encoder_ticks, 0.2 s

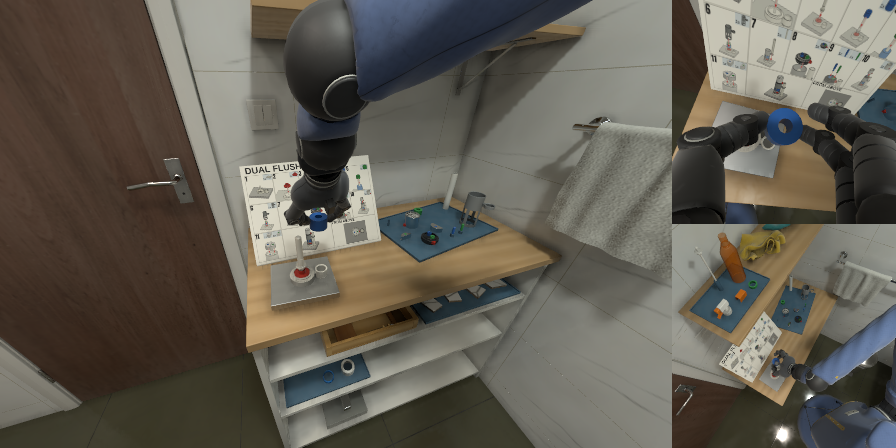R joints 141 9 -102 128 -59 -2 -100, 585 195 202, 57 29 -77, 63 -76 18, 38, tips 0 -28 176, 15 37 178, -15 27 179. Torso joints 420. Base. Head 16 31. Camera 141 22 460, 83 23 -51, 27 -96 0
3656,2155,889,3501,1376,2020,914,38,0,-28,176,15,37,178,-15,27,179,420,0,0,2048,2227,2397

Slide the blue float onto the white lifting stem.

3670,2116,912,3492,1372,2035,956,23,0,-17,173,15,37,178,-15,10,174,420,0,0,2048,2227,2397
